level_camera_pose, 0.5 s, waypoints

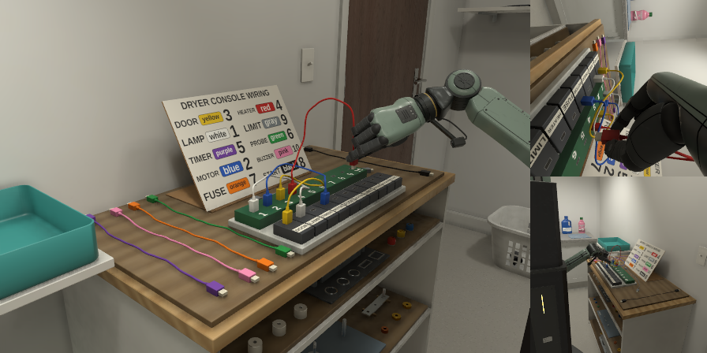R 203 266 944, -63 64 44, -65 -14 -74, 3, tips 20 41 148, 23 71 150, 8 54 76, -13 52 67. Base. Camera 1267, 0 32 95, 100 0 0
R551567486437564544435486426003t500500500i500500500m500500500r500500500 B500500500

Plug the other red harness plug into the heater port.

R548579488435563542435481427000t506532486i503472487
